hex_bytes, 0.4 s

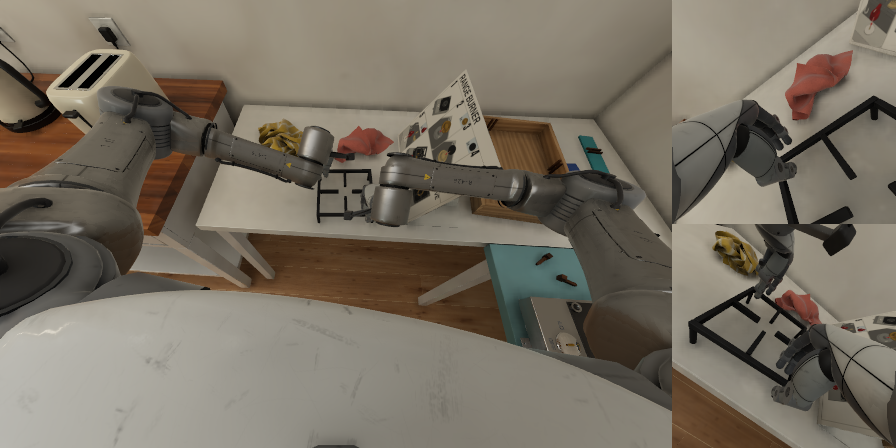R 96 599 355, 0 100 0, -1 0 100, 27, tips 15 29 134, 25 72 135, 7 73 135, -11 44 71. L -33 599 531, 0 100 0, 0 0 -100, 28, tips 15 -28 134, 25 -73 135, 7 -73 135, -11 -43 72. Base. Head 10 62. Camera 664, 0 88 47, 100 0 0

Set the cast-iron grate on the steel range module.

7FC80487A800800800BB98008008008008008008008008008008008008047FB877800800800BAE800800800800800800800800800800800800800800800800800
